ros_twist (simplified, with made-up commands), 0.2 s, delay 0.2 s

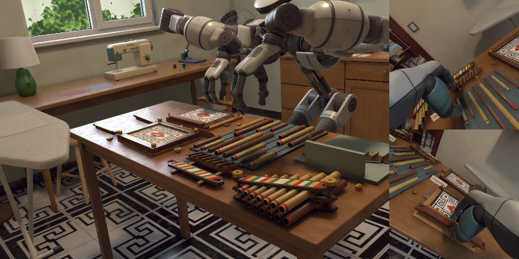R 601 44 876, 1 0 -100, 99 13 1, 20, tips 21 38 153, 29 78 154, 5 78 154. L 816 507 977, 0 0 -100, -100 -1 0, 58, tips 22 -19 153, 30 -97 155, 6 -97 155. Base. Camera 1542 1336 1265, -50 -81 -31, -83 56 -10

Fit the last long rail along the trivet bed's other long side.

right_twist: {linear: {x: 0.000, y: 0.000, z: 0.000}, angular: {x: 0.00, y: 0.00, z: 0.00}}
right_gripper: {position: 0.005}
right_thumb: {thumb_x: -0.005, thumb_y: -0.005, thumb_z: 0.003}
right_index: {index_x: 0.000, index_y: 0.000, index_z: 0.000}
right_middle: {middle_x: 0.000, middle_y: 0.000, middle_z: 0.000}
left_twist: {linear: {x: 0.000, y: 0.000, z: 0.000}, angular: {x: 0.00, y: 0.00, z: 0.00}}
left_gripper: {position: 0.058}
left_thumb: {thumb_x: 0.000, thumb_y: 0.000, thumb_z: 0.000}
left_index: {index_x: 0.000, index_y: 0.000, index_z: 0.000}
left_middle: {middle_x: 0.000, middle_y: 0.000, middle_z: 0.000}
cmd_vel: {linear: {x: 0.000, y: 0.000}, angular: {z: 0.00}}
